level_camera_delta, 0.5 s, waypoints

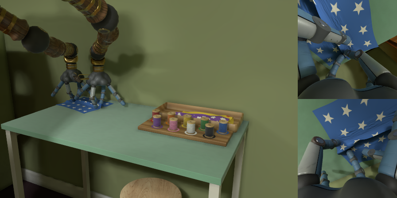R -268 434 1471, -1 100 0, 31 0 95, 32, tips 0 -42 179, 146 0 157, 0 10 179, -142 0 161. L -434 436 1562, 0 100 0, -31 0 -95, 8, tips 0 -1 176, 140 0 162, 0 -29 176, -141 0 162. Base. Camera 1232, 0 27 96, 100 0 0

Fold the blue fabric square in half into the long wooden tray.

R500505497500500500487t500505499i497500503m500489496r498500498 L499500500500500500503t500503504i506500496m500499503r496500496 B500500500
